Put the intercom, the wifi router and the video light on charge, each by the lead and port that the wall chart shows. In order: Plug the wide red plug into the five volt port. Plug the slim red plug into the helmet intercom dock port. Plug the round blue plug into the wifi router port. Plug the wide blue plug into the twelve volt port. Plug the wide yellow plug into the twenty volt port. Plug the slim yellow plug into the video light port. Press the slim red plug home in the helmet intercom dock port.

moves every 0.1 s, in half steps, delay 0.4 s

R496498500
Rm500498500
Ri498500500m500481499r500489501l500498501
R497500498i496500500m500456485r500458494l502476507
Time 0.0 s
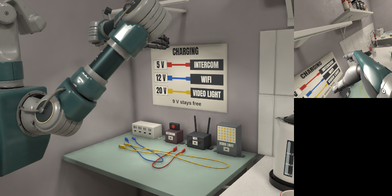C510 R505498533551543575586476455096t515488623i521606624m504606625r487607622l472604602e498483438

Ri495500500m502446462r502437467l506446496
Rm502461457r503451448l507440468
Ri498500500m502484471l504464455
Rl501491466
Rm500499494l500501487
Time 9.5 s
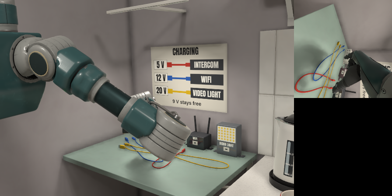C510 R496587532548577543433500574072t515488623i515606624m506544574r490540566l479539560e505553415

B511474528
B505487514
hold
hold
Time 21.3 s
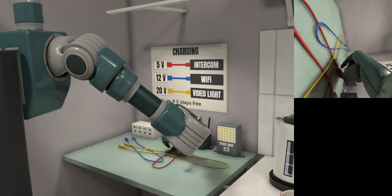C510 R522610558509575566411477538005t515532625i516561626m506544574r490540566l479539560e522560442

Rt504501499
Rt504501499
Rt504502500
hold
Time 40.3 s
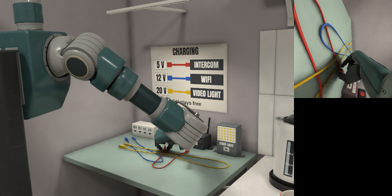C510 R514612560507576564401495516012t513528624i515566625m506544571r491540563l479539557e522559450

Rt504498501r500500501
Rt504499501
Rt504500501
hold
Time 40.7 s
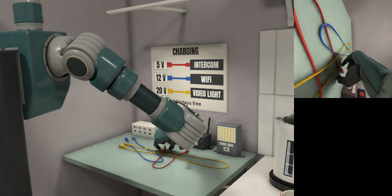C510 R514612560507576564401496516022t514520623i515570625m506544574r490540566l478539559e522559450

Rt505500501
Rt505501501
hold
hold
Rt505501500
Rt505502500
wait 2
Rt505502500
R496492495
R496476491t505503500
R497460489
R497454489t498501500
R496464491t496501500
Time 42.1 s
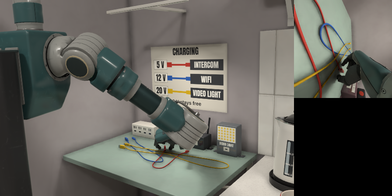C510 R515611560507576564401496516020t515522625i515570625m506544574r490540566l478539559e522559450

R496482495
Rt498500500
hold
hold
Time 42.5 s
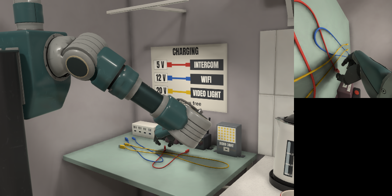C510 R514605558507576564401496516017t519524625i515570625m506544574r490540566l478539559e525557447

R510504503501494510500t500504500i500498500
R521510508501486522500t500506500i500496500
R524514510503484527500t500506500i500496500
R520514509503486523500t500504500i500496500
R510518503502492513500i500496500
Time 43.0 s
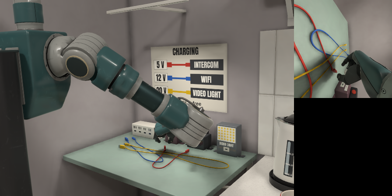C510 R514603558507576564401495516017t515525625i515570625m506544574r490540566l478539559e525556446

R503518499501496505500i500496500
R497514498t500504499i500497499
Rt500508498i500494498m500500497r500500497l501500498
R498500499t500501500i500499500m499500500r499500500l501500500
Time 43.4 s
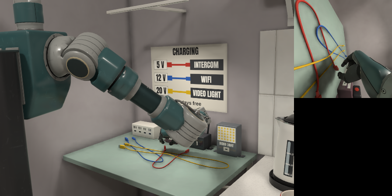C510 R518606559489575565402480507008t515531625i515566625m506544574r490540566l478539559e522558455

Rt500503499i500497500m500500499r500500499l500500499
Rt500503499i500496499m500500497r500500497l500500498
Rt500496501i500502501m500500501r500500501l500500501
Rt499492501i499506501
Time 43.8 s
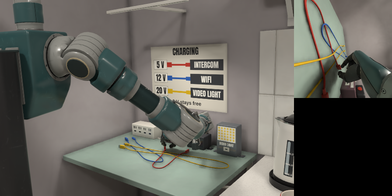C510 R519609560486574565403477504002t515535624i516560624m506544573r490540565l479539559e520559457

R491500499i499507501r500500502
R482500499i499505501r500500501
R477500500t500499500i500501500
R478502499i500499500
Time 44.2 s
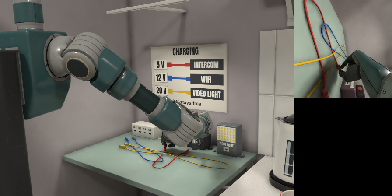C510 R519609560486574565403477505000t515537623i516558624m506544571r490540564l479539558e520559457

R479508500
R479510500
R481510501499500490500
R482508499498500483500
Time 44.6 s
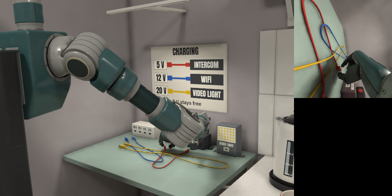C510 R517609560486575565403477505009t515530624i515565626m506544574r490540566l479539560e520560457

R488506497499500486500
hold
Rt503501501
hold
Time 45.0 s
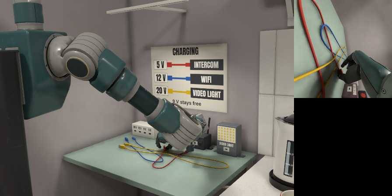C510 R513611560487575565402479505009t514530624i515564626m506544574r490540566l479539560e519561456

Rt504500501
Rt505500500
R498492499
R501478498499498502500t505500500
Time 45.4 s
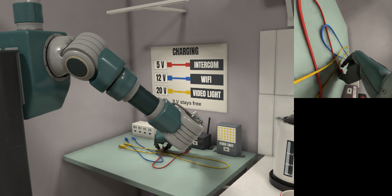C510 R512611560492576565401486505009t513530624i515564626m506544574r490540566l479539560e520561454

R510472499500494504500t504500500
R519476499499492509500t499500500
R522486501500490512500
R518492501501492510500t498500500
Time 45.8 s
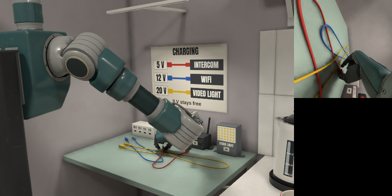C510 R512611560492576565401486505008t514531625i515564626m506544574r490540566l479539560e520561454

R512494500500494507500
R504496498
hold
hold
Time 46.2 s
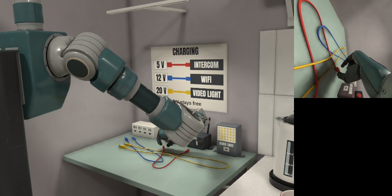C510 R515607560485576564402480500008t516531625i515564626m506544574r490540566l479539560e521559458

hold
hold
R501504498500498500500t499503499i500497499
R503510499t500507498i501493498m500500498r500500498l500500498
R502508501502498501500t500502499i500498499m500499500r500500499l501500500
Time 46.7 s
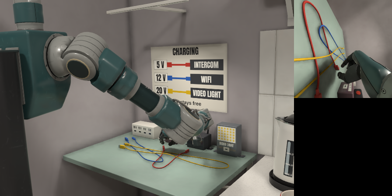C510 R517606560481575563403477498008t516531625i515564626m506544574r490540566l479539560e520558460

R498502499t500504499i500496499m500500499r500500499l501500499
Rt500504499i500497499m500500497r500500497l501500497
Rm500500497l501500497
Ri500498500m500500497r500500497l500500497
Rm500500497r500500497l500500498
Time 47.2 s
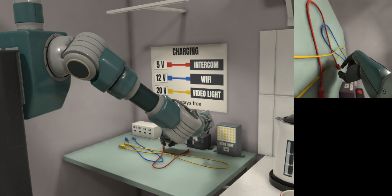C510 R518608560480575563403477497001t515535623i516559624m506543573r490540565l479539559e520558462

Rt499494502i499506502m500499503r500501504l500500503
Rr500501504l500501504
Rr500501504
Rm500501502r500500502l500500502
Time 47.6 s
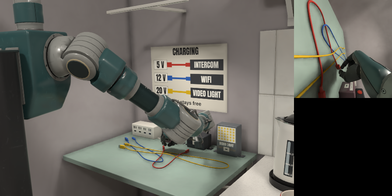C510 R518608560480574564403477496000t515539622i516556623m506543570r490540562l479539556e520559462

hold
hold
R498502499499500497500
R498506499
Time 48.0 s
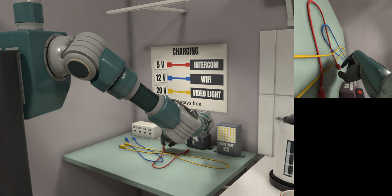C510 R518608560480574564403477496003t514533624i516561625m506543573r490541565l479540559e520559462

R498504499
hold
hold
Ri500499500
hold
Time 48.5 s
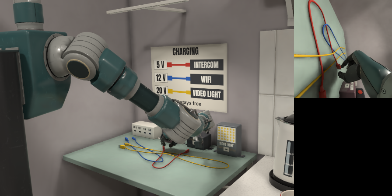C510 R518608560480575563403478496005t514533624i515562625m506543574r490540566l479539560e520559462

R489500498
R483500497
R479502497
R479504497
R479504497
R480506498
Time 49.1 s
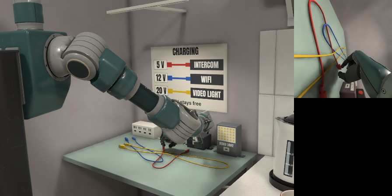C510 R517609560480575563403478496005t515533624i515561626m506543574r490540566l479539560e519559462

hold
hold
hold
hold
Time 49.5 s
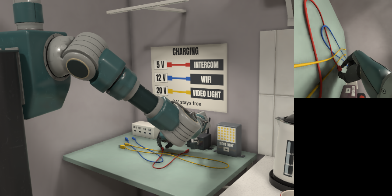C510 R514609560480575563403478496005t515533624i515561626m506544574r490540566l479539560e519560460

hold
R497498498
hold
hold
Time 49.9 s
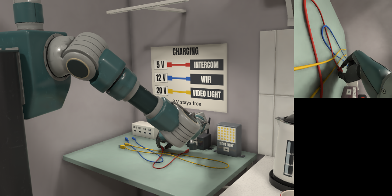C510 R513610560480575563403478496005t515533624i515561626m506544574r490540566l479539560e519560460

hold
R507490500
R519482499502500501500
R525482501
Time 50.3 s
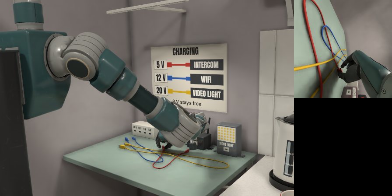C510 R513610560480575563403478496005t514533624i515561626m506544574r490540566l479539560e519561460

R519492499
R510498499
hold
hold
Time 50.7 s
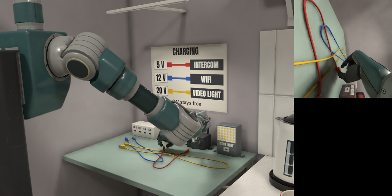C510 R516608560480574564403477496005t515533624i515561626m506544574r490540566l479539560e519560460

hold
R499502497498502499500
R499504497497504501500
R499504497
R497504498
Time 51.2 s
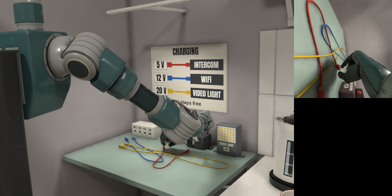C510 R518608560480574564403477496005t515533624i515561625m506544574r490540566l479539560e520559462

hold
R494500499
R490500497i500501500
R486500496
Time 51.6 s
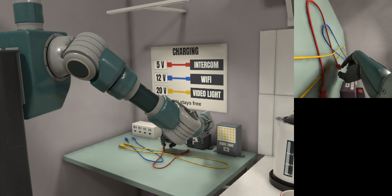C510 R518609560481575563403477498005t515533624i515561625m506544574r490540566l479539560e519559461

R483502497
R482504499
R482506499
R484508500i500499500
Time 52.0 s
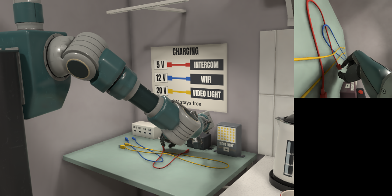C510 R517609560481575563403477498005t515533624i515562625m506544574r490540566l479539560e519559461

R485508498501500494500
R487504499501500491500
R489500498
R494498499500500496500t501500500
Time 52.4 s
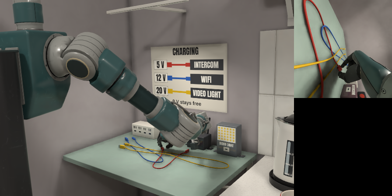C510 R514609560481575563403477498006t515533624i515563626m506544574r490540566l479539560e519560460

hold
hold
hold
hold
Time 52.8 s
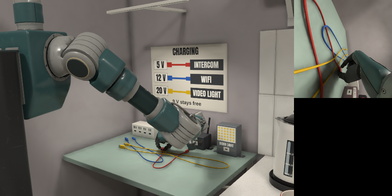C510 R513611560484576563402481498005t514532624i515561626m506544574r490540566l479539560e519561458

R499498497
hold
hold
hold
hold
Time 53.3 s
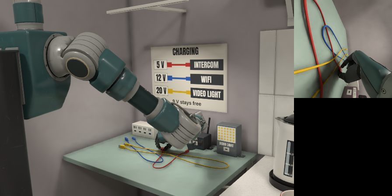C510 R513611560484576564402481498005t515532624i515561626m506544574r490540566l479539560e519561458

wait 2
R494500499500500493500
R492500498500500484500
R490502497501500475500
R489502498501500475500
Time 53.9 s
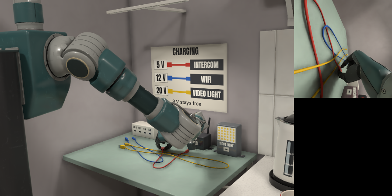C510 R513611560484576564402481498005t515532624i515561626m506544574r490540566l479539560e519561458

R491502499501500478500
R496500500500500484500
R497500498501500491500
Rt500501500
